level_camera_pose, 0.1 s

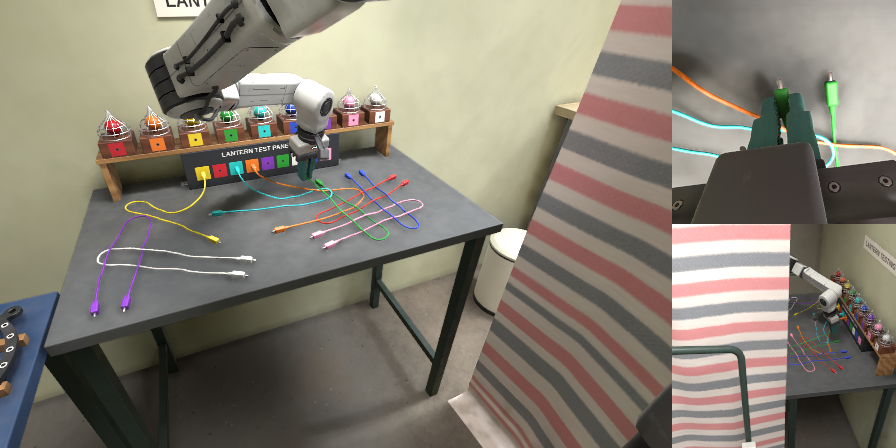R -83 440 898, -16 96 23, 81 0 58, 11. Base. Camera 1309, 1 56 83, 100 -1 0
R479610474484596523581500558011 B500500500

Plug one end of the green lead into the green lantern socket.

R476598473483595526584500555000
